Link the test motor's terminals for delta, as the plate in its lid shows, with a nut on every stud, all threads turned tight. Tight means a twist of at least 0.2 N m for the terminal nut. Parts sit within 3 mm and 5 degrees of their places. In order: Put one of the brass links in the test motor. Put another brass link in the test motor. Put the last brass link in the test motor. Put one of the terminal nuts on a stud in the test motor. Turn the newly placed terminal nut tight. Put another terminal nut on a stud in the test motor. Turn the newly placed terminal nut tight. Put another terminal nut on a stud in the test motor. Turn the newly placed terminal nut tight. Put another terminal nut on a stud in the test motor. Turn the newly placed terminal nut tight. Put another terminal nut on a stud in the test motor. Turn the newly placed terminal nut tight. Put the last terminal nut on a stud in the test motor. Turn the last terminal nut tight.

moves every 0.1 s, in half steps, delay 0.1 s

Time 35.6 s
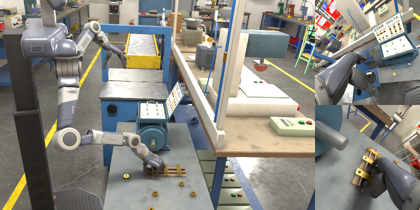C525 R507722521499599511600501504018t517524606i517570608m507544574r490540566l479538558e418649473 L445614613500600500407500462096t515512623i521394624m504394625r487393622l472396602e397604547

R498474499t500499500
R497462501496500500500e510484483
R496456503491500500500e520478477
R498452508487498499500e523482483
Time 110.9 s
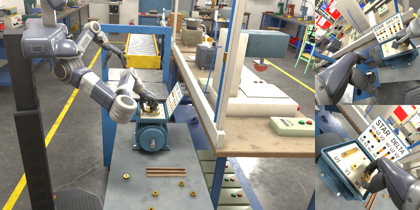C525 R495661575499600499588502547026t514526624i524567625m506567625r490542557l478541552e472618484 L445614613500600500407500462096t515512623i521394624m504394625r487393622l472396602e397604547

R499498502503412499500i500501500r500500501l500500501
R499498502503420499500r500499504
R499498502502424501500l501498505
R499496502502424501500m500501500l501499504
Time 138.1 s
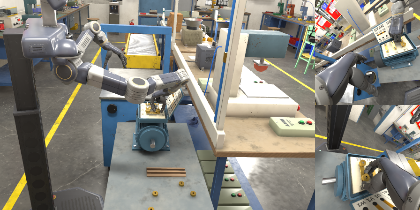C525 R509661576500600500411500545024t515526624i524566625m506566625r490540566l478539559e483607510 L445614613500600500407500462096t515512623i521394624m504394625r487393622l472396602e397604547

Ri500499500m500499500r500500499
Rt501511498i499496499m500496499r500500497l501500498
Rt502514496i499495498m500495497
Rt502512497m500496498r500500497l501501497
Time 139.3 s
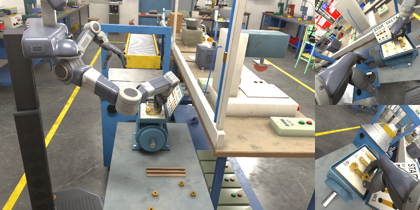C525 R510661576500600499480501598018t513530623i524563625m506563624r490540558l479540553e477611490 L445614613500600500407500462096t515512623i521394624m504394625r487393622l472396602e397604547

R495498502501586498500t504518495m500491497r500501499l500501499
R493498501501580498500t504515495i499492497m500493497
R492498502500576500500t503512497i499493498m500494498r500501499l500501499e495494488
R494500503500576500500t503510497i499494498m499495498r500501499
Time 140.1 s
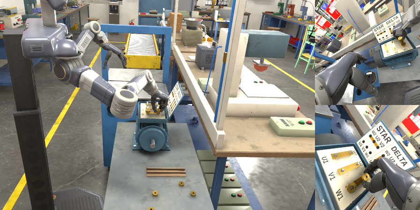C525 R509661576498600500586501552019t514530623i524564625m506563625r490543556l478542551e473610483 L445614613500600500407500462096t515512623i521394624m504394625r487393622l472396602e397604547

R495498504498612499500t504518495i498489497m500491497e530526602
R495498504498610499500t503515496i499491498m500493498
R495498504498574499500t501506498i499497499m500498499e514512577
R495498504498522499500t500499500i500501500m500501500
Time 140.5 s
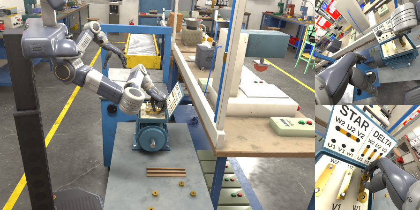C525 R509661576499600501597501476018t514530624i524564625m506562625r489543556l478542551e479616502 L445614613500600500407500462096t515512623i521394624m504394625r487393622l472396602e397604547

R498498503498460499500t500498500i500502500m500502500
R496498503500410500500t501497500i500503500m500503500e485482416
R496498500500392500500t501497500i500503500
R496498500500390500500t500498500m500502500e471474408
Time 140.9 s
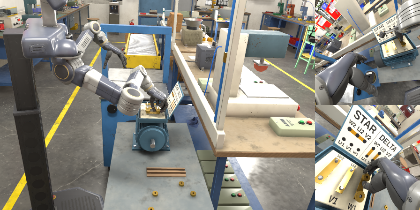C525 R509661576499600500599501515024t514527624i524567625m506566625r489543556l478542551e478614496 L445614613500600500407500462096t515512623i521394624m504394625r487393622l472396602e397604547

R497498501501400498500e478458428
R499498502501414498500
R499498502502422501500r500500501e492470473
R499498502502424501500
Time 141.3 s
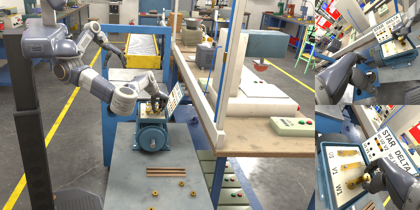C525 R509661576499600499565501576027t514525624i524568625m506568625r489543556l478542551e474607481 L445614613500600500407500462096t515512623i521394624m504394625r487393622l472396602e397604547

R500498500501426498500
R500498500501426498500t501500500i500501500m500501500r500498503l500499501
R497498501500422500500t501499500r501497504l501498505
R497498501500412500500m501502500r500499506l500499504
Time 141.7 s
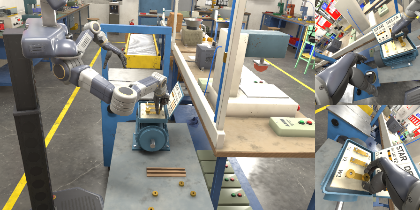C525 R509661576500600499515501599028t514525624i524569625m506568625r490541558l478541552e473606481 L445614613500600500407500462096t515512623i521394624m504394625r487393622l472396602e397604547

R496500503500404500500t500499501r500500504l501498504
R496500503500396500500r500499503l501498503
R498498503500388500500t500502500i500497500m500497500r500500504l501499504
R499498502500382500500t500506500i500495500m500495500e535470622
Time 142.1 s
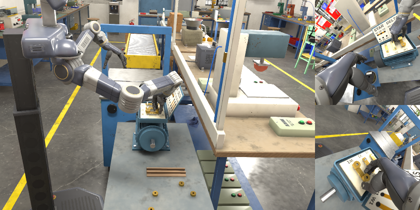C525 R509661576500600499444501583030t515524625i524569625m507570625r490540563l479538557e479610494 L445614613500600500407500462096t515512623i521394624m504394625r487393622l472396602e397604547

R497498501500386500500i500495500m500495500l500501502
R497496501498426499500t500503500i500499500m500499500
R497498501498472499500t501509497i499496498m500497498r500500498l500501499
R497498498499494497500t501519494i499492498m499493497r500500497l501500497
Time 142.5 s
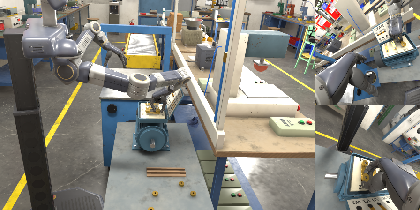C525 R510661577500600500405500532023t515527625i524565625m506565625r490540566l479539559e484605517 L445614614500600500407500462096t515512623i521394624m504394625r487393622l472396602e397604547

Rt501520493i499492497m499492497l501500497
R496498500t502522492i499491497m500492497r500500497l501500497
R495498502498506499500t503522492i498491497r500500497
R496498500498546499500t503523492i498489497m500491497l500500498e497506452
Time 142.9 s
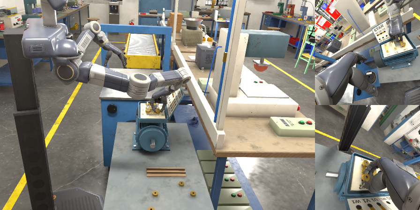C525 R510661576500600500405500531018t515529624i524563625m506563624r490540562l479539556e484605517 L445614613500600500407500462096t515512623i521394624m504394625r487393622l472396602e397604547

R496498500498592499500r500500497l500500498
R496498500499614497500t503522493i499490497m499492497l500501498e472530381
R496498500501618498500t503521493i499491497m500493497r500501497l500501498
R496498500500612500500t503518495i499493498m500494498l500501498e461518402
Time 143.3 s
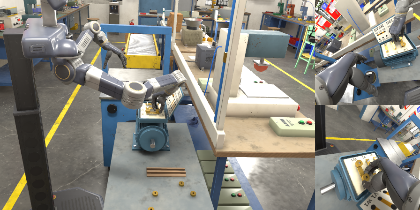C525 R510661576500600498444502583018t514529624i524563625m506563624r490540559l479540553e481608500 L445614613500600500407500462096t515512623i521394624m504394625r487393622l472396602e397604547

R497498501500602500500t503517495r500501498e468498422
R496498503501592498500t503515496r500501498l500501499
R496498503501584498500t503514496i499494499m499494498l500501499
R495498502501580498500i499495499r499501499
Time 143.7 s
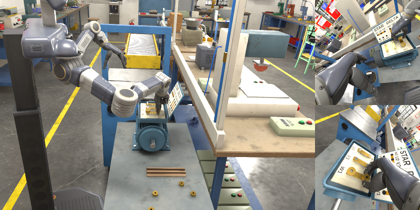C525 R509661576499600499515501599019t514529624i524563625m506564624r490542557l478541551e474609483 L445614613500600500407500462096t515512623i521394624m504394625r487393622l472396602e397604547

R496500500500578500500t503513496m500495498r499502499e495492488
R496500500500576500500t503512497
R496500503500576500500t502511497i499495498
R496500503500580500500
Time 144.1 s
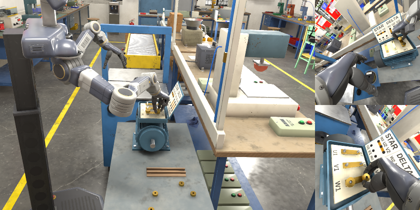C525 R509661576499600500567501575019t515530624i524563625m506564625r490543556l478542551e473607480 L445614613500600500407500462096t515512623i521394624m504394625r487393622l472396602e397604547

R496500503498594499500t502512497m500494498e524522559
R496500503498606499500t503514496i499494498m500493497
R496500503498612499500t503515496i499493498m499492497e531524604
R497500501497608501500t502512497i499495499m499494498
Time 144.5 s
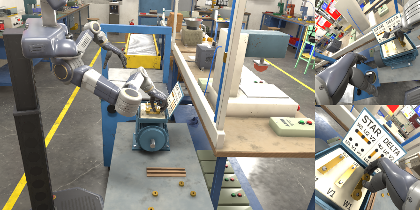C525 R509661576499600501599501512018t515530624i523563625m507564624r490543556l478542551e477612491 L445614613500600500407500462096t515512623i521394624m504394625r487393622l472396602e397604547

R497498501497570501500t500504499i500498499m500498499
R496498500498518499500t500499500i500501500m501501500
R496500500498456499500t500498500i500502500m501502500e496486459
R497500498499408502500t500497500i500504500m500503500
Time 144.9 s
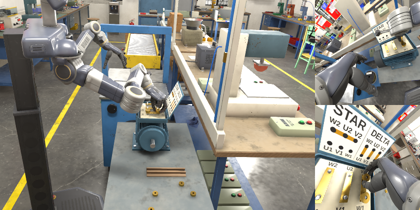C525 R509661577500600501599500486021t515529624i524564625m507566625r490543556l478542551e480615501 L445614613500600500407500462096t515512623i521394624m504394625r487393622l472396602e397604547

R497498498499390502500t500497500m500503500e474474399
R497498498500390500500
R498498499501402498500t500498500e479456431
R499498502501414498500i500501500r500499502l500499501
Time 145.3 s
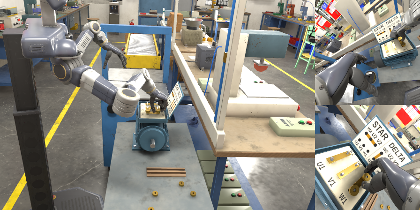C525 R509661576499600500585501553027t515526624i524568625m507569625r490543556l478542551e475611486 L445614613500600500407500462096t515512623i521394624m504394625r487393622l472396602e397604547

R499498502500420500500r500498506l501498505
R500498500502424501500t500499500i500502500r500498504l500499504
R501498498502426501500r500498506l501498504
R500498500501426498500r500499505l501498503
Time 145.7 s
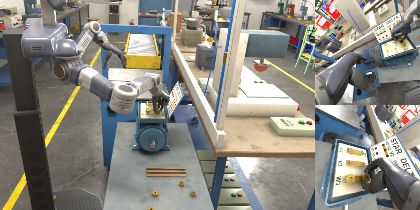C525 R509661576499600499541501591029t515525624i524569625m507569625r490541560l478540555e473604479 L445614613500600500407500462096t515512623i521394624m504394625r487393622l472396602e397604547

R499498502501420498500r500499505l501499503
R498498503500412500500r500500502e515544552
R496498503500406500500r500500501
R495500502500396500500l500500501
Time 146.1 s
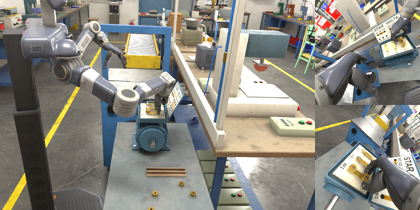C525 R509661576500600499480501598030t515525624i524570625m507569625r490540565l479539558e475610486 L445614613500600500407500462096t515512623i521394624m504394625r487393622l472396602e397604547

R497500501500386500500t500503500i500498500m500497500
R497500501498380499500t500504500i500497500m500496500
R496496503499388497500e528460623
R496496503500430500500t500503500i500497500m500497500l501501501
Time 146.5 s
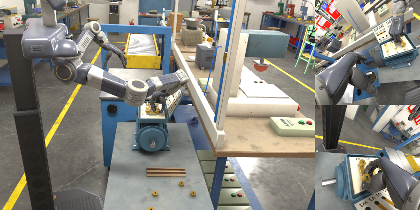C525 R509661576500600500413500549025t515527624i524568625m507566625r490540566l478538559e483609508 L445614613500600500407500462096t515512623i521394624m504394625r487393622l472396602e397604547

Rt500499500i500497500
Rt500501500i500501501m500501501
R499498497499500497500t500507499i500499500m500499500l500500499
Rt501516496i499496499m499495498r500500497l500500497
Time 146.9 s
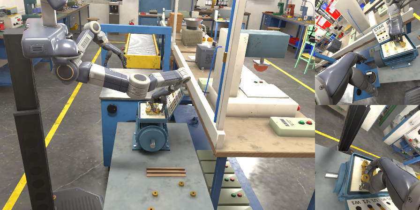C525 R509661576500600500405500531024t515526624i524566625m507565625r490540566l479539560e484605517 L445614613500600500407500462096t515512623i521394624m504394625r487393622l472396602e397604547

R497500501498508499500t502523493i499491497m499490496
R496500503498550499500t502522492i499491497m499489495r500500497l501500497
R495500502498594499500t502522492i499490497m500488495r500500497l501501498e482530401
R496498500501614498500m500489496l501501498
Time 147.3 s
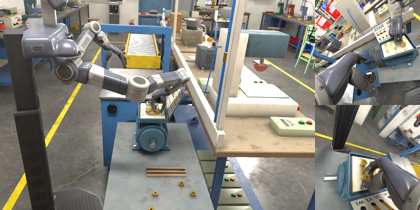C525 R510661576501600499416501554017t515531624i524564624m506563624r490540562l479539556e484607513 L445614613500600500407500462096t515512623i521394624m504394625r487393622l472396602e397604547

R496498500503616499500r500500497l500500498e460528386
R495498502502612501500t503520493i498492497m500490496l500500498
R495498502500604500500t503518494i498492498m500490496r500501497l500500498
R496498503500594500500t504517495i498493498m500491497l500501498
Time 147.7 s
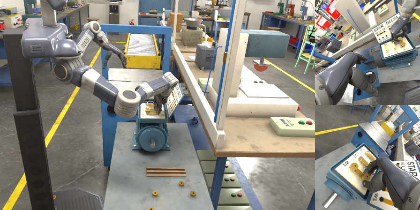C525 R510661576500600499485501599017t514531624i524563624m506564625r490540559l479540554e476613489 L445614613500600500407500462096t515512623i521394624m504394625r487393622l472396602e397604547

R496498503500586500500t504515496i498494499r500501498l500501498
R495498502501580498500t504514496m500492497r500501498
R495500502501580498500t503513496i499495498m500494497l500501499
R496500503498580499500t503511497i499496499m500495498r500501499l500501499
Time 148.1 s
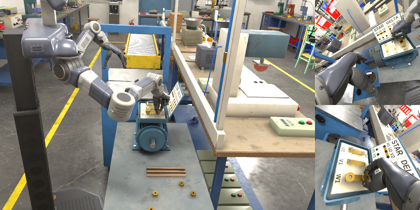C525 R509661576499600500547500588018t514531624i524564625m506564625r490541557l478541552e471612480 L445614613500600500407500462096t515512623i521394624m504394625r487393622l472396602e397604547

R496500503497582501500t503509498i499497499r500502499
R495500504498590499500t503510497i499495499m500493498
R496500503498600499500t503511497
R498500503498610499500e530524594
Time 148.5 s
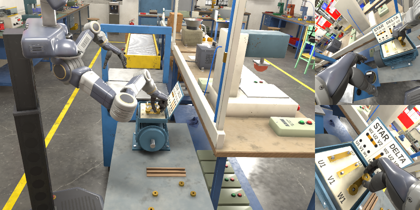C525 R509661576499600501591501542018t514531624i524564625m506564625r490543556l478542551e473615485 L445614613500600500407500462096t515512623i521394624m504394625r487393622l472396602e397604547

R498500503498616499500i498495498
R496498503497592498500t502506499i499498499m500497499
R496498503496544500500t500501500i500501500m500501500e510502547
R497500501497484501500t500499500i501501500m500502500
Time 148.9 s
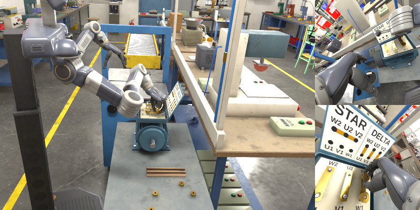C525 R509661576500600501596501472019t514530624i524565625m505565625r490543556l478542551e478621505 L445614613500600500407500462096t515512623i521394624m504394625r487393622l472396602e397604547

R497500501498428499500t500497500i500503500m500502500e491486431
R498500499498396499500t500496500i500504500m500503500
R497498496500386500500e471474399
R498498499500392500500r500499501l500500501e479454415
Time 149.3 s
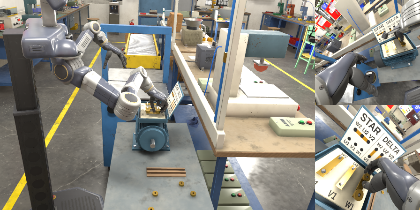C525 R509661576499600500596501527026t514527624i524568625m505568626r490543556l478542551e476618494 L445614613500600500407500462096t515512623i521394624m504394625r487393622l472396602e397604547

R498498499500404500500t501498500r500498504l500498504
R500498500500414500500l500499503
R502498501501418498500m501500499r500499506l501498505
R502498501501420498500l500500503
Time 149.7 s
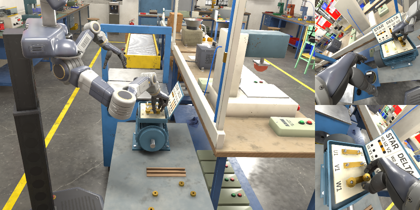C525 R509661576499600499555501583029t515525624i524569625m505569626r490541559l478541554e472610480 L445614613500600500407500462096t515512623i521394624m504394625r487393622l472396602e397604547

R500498500500422500500l500500503
R497498501500418500500r500500502l500500502
R497500501500410500500r500500502e522508547
R496500503500404500500
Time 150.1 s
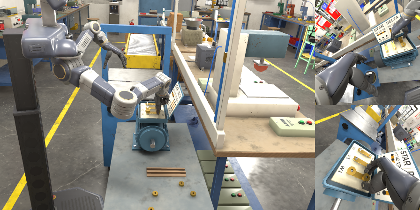C525 R509661576500600499498501600029t515525624i524569625m506569625r490541564l478540558e473611483 L445614613500600500407500462096t515512623i521394624m504394625r487393622l472396602e397604547

R498498503500394500500r500500502l501500501
R496498503500386500500t500504500i500497500m500497500r500499502l501499501e541476607
R497498501500382500500i500496500m500496500l501499501
R499498502501388498500t500504500
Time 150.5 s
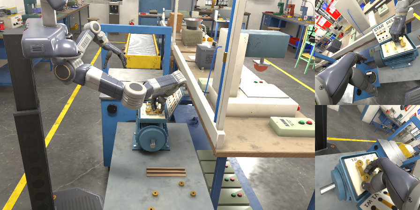C525 R509661576500600499426501567026t515526624i524568625m506568625r490540566l479539559e481609501 L445614613500600500407500462096t515512623i521394624m504394625r487393622l472396602e397604547

R496496503500430500500t501500500i499501500m500501500e511472579
R496498500498476499500t501505499i499499500m500499500r500500499
Rt501515496i499495499m500495498r500500497l500500498
Rt502523492i499490497m499490496
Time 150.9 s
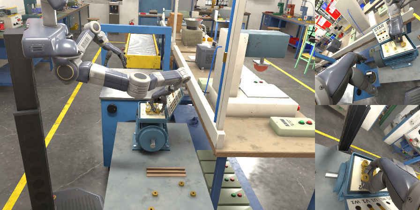C525 R509661577500600500405500531023t515528624i523566625m506566625r490540566l479539559e485604517 L445614613500600500407500462096t515512623i521394624m504394625r487393622l472396602e397604547

R497498498500508500500t502522492i499491497r500500497l501500497
R496500500498548499500t503522493i499489497m500491497r500500497
R495500502498594499500l501501497
R494498499500616500500i498489497m500493498r500500497e470532380
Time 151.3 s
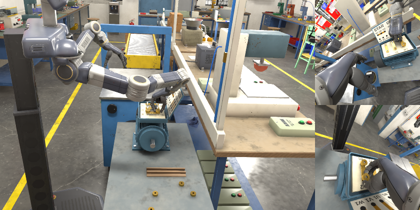C525 R510661576501600499415501553017t513531624i524564625m506562623r491540562l479539556e484606512 L446614613500600500407500462096t515512623i521394624m504394625r487393622l472396602e397604547

R496498500500620500500t505521493i498490497l500500498
R496500500500612500500t506519494i498491498m499494498r499500497l500500498e461516405
R495498502501602498500t507517495i498492498m500494498l500500498
R495498502501592498500t506515495m500495498r500501498l500501498
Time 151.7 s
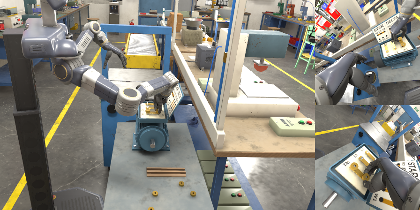C525 R510661576500600498483502599017t513531624i524564625m506563624r490540559l479540553e477611489 L445614613500600500407500462096t515512623i521394624m504394625r487393622l472396602e397604547

R495500502503584499500t505514496i499492498m500496499r500501498
R494500503503580499500t505513497i499493498l500501499
R494498503500580500500t505512497m500497499r500501499
R494500503500580500500l500501499
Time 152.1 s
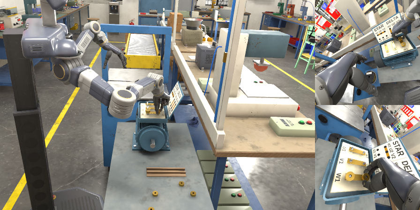C525 R509661576499600499544501590018t514531624i524565625m506563624r490541557l479541552e472609480 L445614613500600500407500462096t515512623i521394624m504394625r487393622l472396602e397604547

R494500503501580498500t505510497i499493498r500502499
R494500503501584498500i499494498m500498499
R495500504500596500500
R495498504500608500500t504511497i498492498m500496499r499501500e529526587
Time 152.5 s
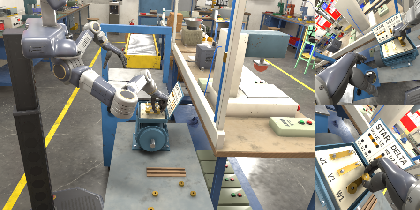C525 R509661576499600500588501547018t515531624i524565625m506563624r490542556l478541551e474611484 L445614613500600500407500462096t515512623i521394624m504394625r487393622l472396602e397604547

R497498505501614498500t504515495i498490497m500495498
R497498505499604497500t502511497i499493498m500496499e522520604
R495498504499560497500t501503500i500499500m500499500r501500500
R497498505501506498500t500499500i501502500m500502500
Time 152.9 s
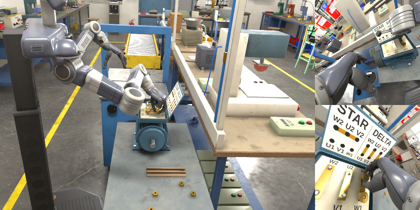C525 R509661576499600500597501474018t514531624i524565625m506563624r490543556l478541551e479617503 L445614613500600500407500462096t515512623i521394624m504394625r487393622l472396602e397604547

R498498503500448500500t501498500i500503500m500503500e493488450
R497498501500408500500t501497500i500504500m500504500
R497498501500394500500i500502500e475478401
R497498501503394499500m500501500e474470412
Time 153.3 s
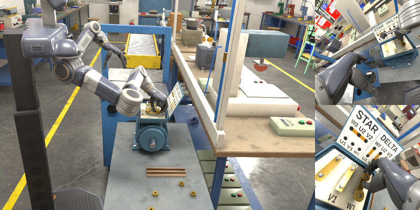C525 R509661576499600499598502518025t515528624i524569625m506567624r491543556l478542551e478615496 L445614613500600500407500462096t515512623i521394624m504394625r487393622l472396602e397604547

R497498501503404499500t500498500m500501500r499499502l500498502e481456432
R497498501502414501500t500498500r500496504l500498505
R499496502502420501500t500498500m500501500r500498506
R499496502503422499500
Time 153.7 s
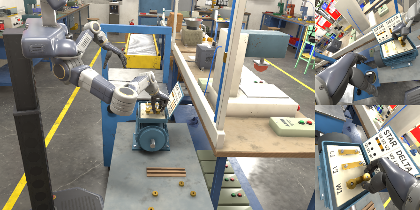C525 R509662576498600499557502582028t515525624i524569625m506568625r491540560l478539555e473606480 L445614613500600500407500462096t515512623i521394624m504394625r487393622l472396602e397604547

R500496500503424499500t500499500m501501501r500500503l501499502
R499498502503422499500r499500502l501499503
R498498503501418498500i500501500r499500502
R497498501500414500500r500500502e523512549
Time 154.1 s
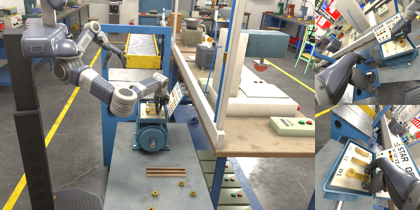C525 R509661576499600499510501599029t515525624i524569625m507569625r490540563l479538557e473608481 L445614613500600500407500462096t515512623i521394624m504394625r487393622l472396602e397604547

R497498501500404500500r500500502l500500501
R498498503501394498500t500504500i500496500m500495500l500501501e537490589
R496500503500390500500i500490500
R497498501500398500500t500504500i500493500m500494500
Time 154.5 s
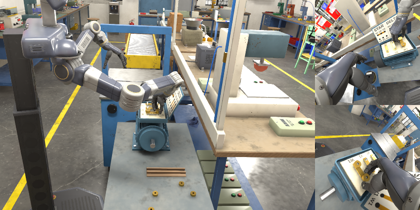C525 R510661576500600499440500580026t515526624i524568625m507567626r490540566l479539559e480609495 L445614613500600500407500462096t515512623i521394624m504394625r487393622l472396602e397604547

R497498501500436500500t500504500i500495500m500494500
R497496501t500505499i499499499m500498499
R497498498499496497500t501514496i499495498m499495497r500500498l500500498
Rt501518494i498493497m499494496r500500497
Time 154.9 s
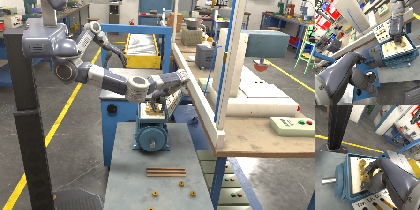C525 R509661576500600500415500552021t515527625i524563625m507563626r490540566l479539559e484606510 L445614613500600500407500462096t515512623i521394624m504394625r487393622l472396602e397604547

Rl501500497
R496498503500508500500i499491497m500492497r500500497e502494497
R496498503498544499500t502516496i499491498r500500497l501501498e494504458
R496498500498582499500l500500498
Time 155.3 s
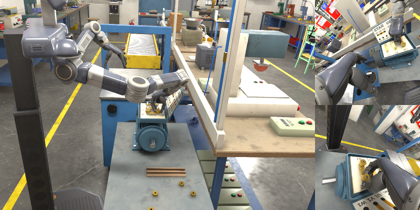C525 R510661576500600499418501557018t515529624i524563625m506562624r490540562l479539556e484606509 L445614613500600500407500462096t515512623i521394624m504394625r487393622l472396602e397604547

R497498498500600500500t502517495m500494498r500500497l500500498e467522399
R497498498500602500500t503519495m500493498l500500498
R496498500500598500500t504521494i498490497m499491497r500501497l500501498e468500422
R497498501501594498500t504523492i498488496m499489495l500501498
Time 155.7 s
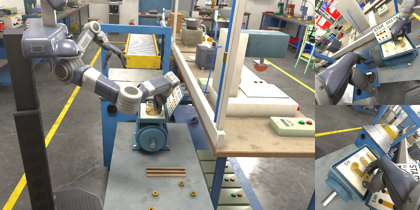C525 R509661576500600499477501597018t513529624i524562625m507563625r490540559l479540553e478609490 L445614613500600500407500462096t515512623i521394624m504394625r487393622l472396602e397604547

R496498503501584498500
R495498502501576498500t504523492m500489495r500501499l500501499e492468473
R495498502500570500500l500501499
R495498502500568500500
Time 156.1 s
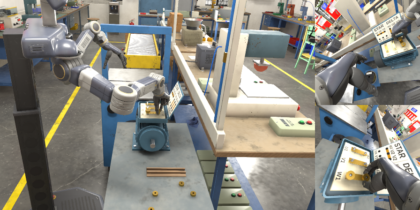C525 R509661576499600500537501593018t513530624i524562625m506563625r490541557l478541552e473605480 L445614613500600500407500462096t515512623i521394624m504394625r487393622l472396602e397604547

R496498500498570499500t506523492r499501499
R497498501498570499500
R500498500500550500500m499486494r500501499
Re507500513
